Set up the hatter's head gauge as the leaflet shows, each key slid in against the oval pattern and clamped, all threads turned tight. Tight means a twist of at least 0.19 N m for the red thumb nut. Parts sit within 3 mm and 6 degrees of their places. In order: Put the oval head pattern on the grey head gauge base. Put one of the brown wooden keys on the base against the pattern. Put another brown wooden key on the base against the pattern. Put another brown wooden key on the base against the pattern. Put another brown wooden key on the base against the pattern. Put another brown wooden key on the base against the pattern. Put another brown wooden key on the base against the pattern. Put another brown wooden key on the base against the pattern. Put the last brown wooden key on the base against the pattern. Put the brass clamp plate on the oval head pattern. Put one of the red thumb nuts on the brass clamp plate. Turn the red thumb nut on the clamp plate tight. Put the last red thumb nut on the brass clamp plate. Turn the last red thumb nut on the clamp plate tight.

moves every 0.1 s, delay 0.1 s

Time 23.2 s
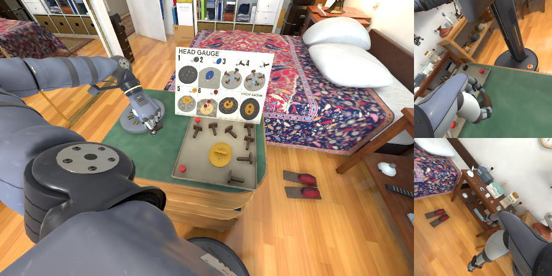C551 R618566290500600500597500524096t515488623i521606624m504606625r487607622l472604602e625528210 L442613353501600500426501567023t515479624i515427625m506455562r490457556l478458551e389541308

L453504534500472501500
L455508533500473501500
L465517526501479501500
L476525517501486500500
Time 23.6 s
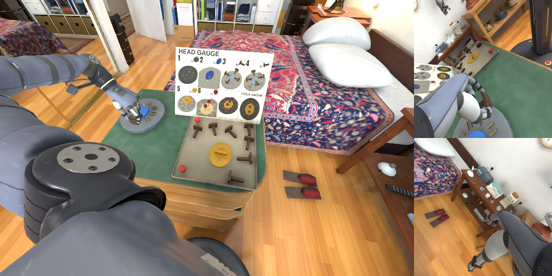C551 R618566290500600499597500524096t515488623i521606624m504606625r487607622l472604602e625528210 L421615367500600499405501530023t515479624i515427625m506455562r490457556l478458551e388540307

L489524509501493500500
L498517503
L500510500500500501500
L500505499
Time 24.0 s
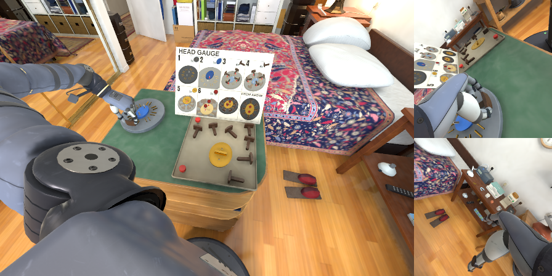C551 R618566290500600499597500524096t515488623i521606624m504606625r487607622l472604602e625528210 L414624372501600500401500517023t515479624i515427625m506455562r490457556l478458551e389543309

hold
hold
hold
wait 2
L500503500
